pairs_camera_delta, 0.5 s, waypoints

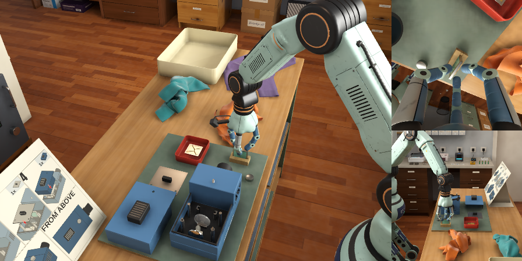R 147 55 1200, 3 78 63, 35 -60 72, 22, tips 0 -19 147, 16 9 146, -16 9 147. Base. Camera 1679, -2 -77 -64

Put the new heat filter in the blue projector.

position x=+0 y=+7 z=+5 rotation rx=+0.1 ry=-0.4 rz=-0.3 grip=-10 thumb thumb_x=+0 thumb_y=+6 thumb_z=+0 index index_x=-4 index_y=-2 index_z=+0 middle middle_x=+4 middle_y=-2 middle_z=+0 | base forward=+0 left=+0 turn_left=+0.0
